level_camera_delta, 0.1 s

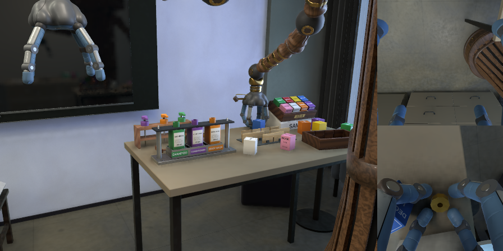R 349 399 1645, 0 100 0, 56 0 83, 43, tips 0 -31 179, 31 0 178, 0 31 179, -31 0 179. L -317 59 807, 0 100 0, 34 0 94, 195, tips 0 110 179, 110 0 179, 0 -110 179, -110 0 179. Base. Camera 418, 0 24 97, 100 0 0

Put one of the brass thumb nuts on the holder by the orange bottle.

R500500500500500500496t500503500i498500500m500497500r503500500 L500500500500500500500 B500500500
